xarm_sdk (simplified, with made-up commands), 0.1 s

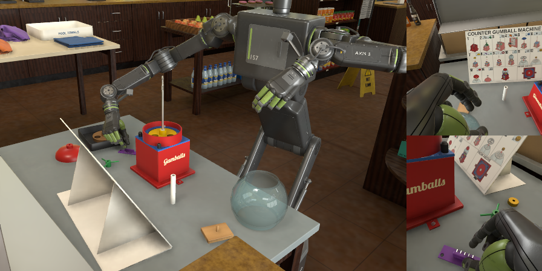R 425 -410 41, -23 43 -88, 89 45 -1, 8, tips 15 30 125, 16 62 125, 6 44 74, -10 40 66, -21 39 59. L 379 145 343, -1 -51 -86, -100 1 1, 31, tips 15 -24 124, 23 -69 125, 6 -70 125, -10 -40 66, -21 -39 59. Base. Camera 1319 616 722, -73 -53 -43, -60 80 5
right.set_servo_cartesian([425.0, -410.3, 40.8, -179.5, -28.8, 116.7])
right.set_gripper_position(67)
right.move_thumb(14.6, 30.4, 124.8)
right.move_index(15.5, 62.1, 125.4)
right.move_middle(6.2, 43.7, 74.3)
right.move_ring(-10.0, 40.2, 65.9)
right.move_little(-21.3, 38.9, 59.5)
left.set_servo_cartesian([378.8, 145.4, 342.5, 179.7, -30.5, -90.2])
left.set_gripper_position(272)
left.move_thumb(14.7, -23.8, 123.8)
left.move_index(23.3, -69.3, 125.2)
left.move_middle(6.4, -69.7, 124.8)
left.move_ring(-9.6, -40.3, 66.1)
left.move_little(-21.1, -38.8, 59.2)
base.move(0.0, 0.0, 0.0)

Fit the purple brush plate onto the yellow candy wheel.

right.set_servo_cartesian([418.9, -400.7, 21.5, -179.5, -28.8, 116.2])
right.set_gripper_position(66)
right.move_thumb(14.7, 30.4, 124.8)
right.move_index(15.4, 62.8, 125.5)
right.move_middle(6.4, 43.6, 74.6)
right.move_little(-21.1, 39.3, 59.3)
left.set_servo_cartesian([378.7, 145.2, 342.6, 179.7, -30.5, -90.2])
left.move_thumb(14.3, -23.9, 123.8)
left.move_index(23.3, -69.8, 125.2)
left.move_ring(-9.6, -40.3, 66.2)
left.move_little(-20.9, -38.8, 59.2)
base.move(-0.1, 0.1, 0.0)
